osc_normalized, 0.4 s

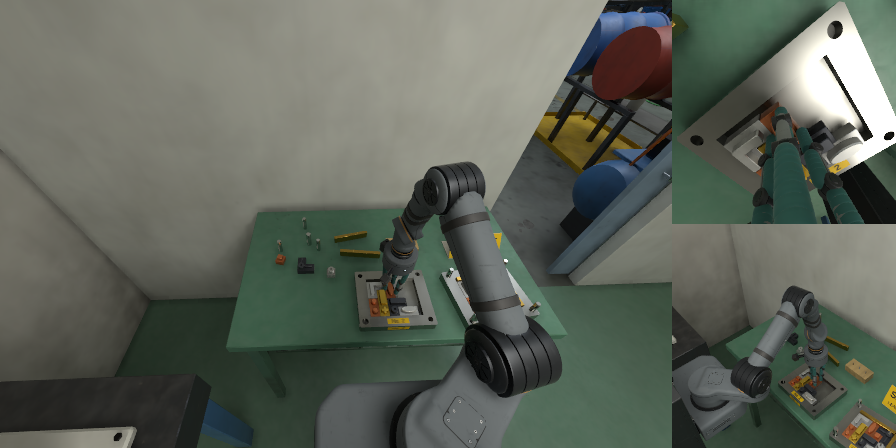R 511 -48 870, 0 0 -100, 8 -100 0, 31. Base. Camera 20 165 1696, 70 -3 -72, -4 -100 0

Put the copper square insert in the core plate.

[-0.004, 0.001, 0.025, 0.000, 0.000, 0.000, 0.32, 0.000, 0.000, 0.000]
